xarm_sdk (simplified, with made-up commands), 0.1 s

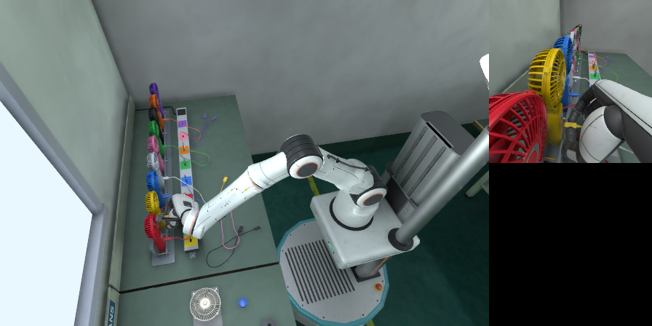R 782 -184 63, 52 -14 -84, -21 -98 2, 0, tips 22 52 154, 26 80 157, 9 64 89, -14 62 79, -31 60 72. Base. Camera 615 476 1137, -15 -62 -77, -97 25 -1
arm.set_servo_cartesian([782.4, -184.1, 63.2, 178.3, -32.8, -11.5])
arm.set_gripper_position(0)
arm.move_thumb(22.4, 52.4, 154.3)
arm.move_index(26.2, 80.1, 156.7)
arm.move_middle(9.0, 64.4, 88.5)
arm.move_ring(-14.3, 62.0, 78.8)
arm.move_little(-31.4, 59.7, 71.6)
base.move(0.0, 0.0, 0.0)

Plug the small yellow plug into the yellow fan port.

arm.set_servo_cartesian([784.2, -183.9, 61.9, 178.3, -32.8, -11.5])
arm.set_gripper_position(3)
arm.move_thumb(26.4, 67.4, 147.3)
arm.move_index(29.2, 66.1, 148.7)
arm.move_middle(9.0, 64.6, 88.9)
arm.move_ring(-14.8, 61.6, 79.0)
arm.move_little(-30.7, 59.7, 72.2)
base.move(0.0, -0.2, 0.0)
